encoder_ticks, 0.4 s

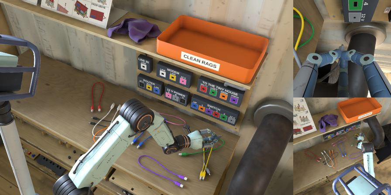R joints 20 43 107 24 -57 24, 611 -332 125, 74 -64 -20, -20 -49 85, 0, tips 0 -9 146, 3 2 144, -7 8 146. Torso joints 283. Base. Camera -347 -514 1298, 61 37 -70, 51 -86 0
2281,2542,3266,2319,1402,2319,0,0,-9,146,3,2,144,-7,8,146,283,0,0,2048

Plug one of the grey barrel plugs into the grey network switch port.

2385,2558,3190,1945,1467,2334,0,0,1,141,-3,-2,140,3,-2,139,283,0,0,2048
